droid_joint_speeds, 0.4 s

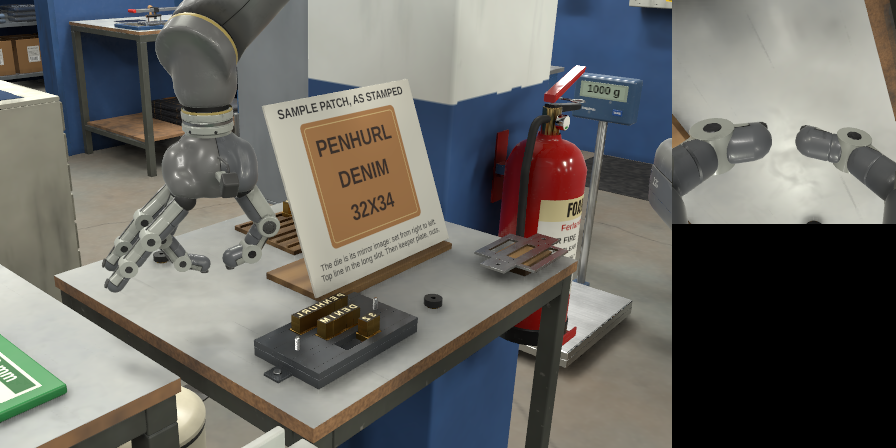R joints 11 47 8 89 -24 53 -39, 668 -67 65, 0 -2 -100, 90 44 -1, 15, tips 0 -20 158, 30 125 157, 0 18 160, -30 124 157. Torso joints 791. Base. Camera 418 760 446, 11 -93 -35, -99 -12 1

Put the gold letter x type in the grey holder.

[0.19, 0.25, -0.14, -0.52, 0.07, 0.31, 0.04, 0.90, 0.000, 0.000, 0.000, 0.000, 0.000, 0.000, 0.000, 0.000, 0.000, 0.000, 0.000, 0.000, 0.000, 0.000, 0.000, 0.000]
